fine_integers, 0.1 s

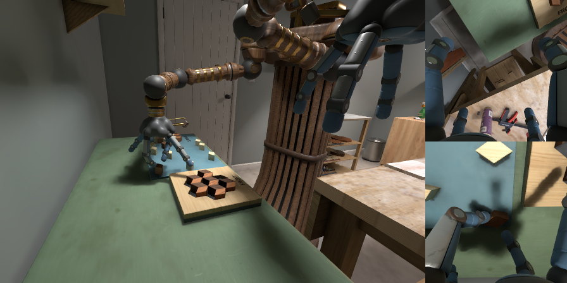R 755 -63 64, 0 0 -100, 88 48 0, 39, tips 0 -29 179, 146 0 158, 0 29 179, -146 0 157. L 633 528 334, 0 0 -100, 0 -100 0, 195, tips 0 110 179, 110 0 179, 0 -110 179, -110 0 179. Base. Camera 1018 635 377, -58 -76 -30, -80 59 4
75501,-6338,6425,-15977,-27023,55,3902,0,-2933,17880,14556,2,15773,-46,2930,17896,-14619,2,15730,63287,52832,33438,-31409,4,33,19540,0,10978,17881,10983,0,17879,0,-10986,17877,-10984,0,17878,0,0,0

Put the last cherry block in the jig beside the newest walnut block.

75527,-6315,5231,-16133,-27013,-9,3896,0,-2963,17877,14562,2,15766,-46,2943,17893,-14562,2,15698,63299,52828,33435,-31406,5,19,19540,0,10979,17881,10986,0,17877,0,-10986,17877,-10986,0,17877,4,-3,1
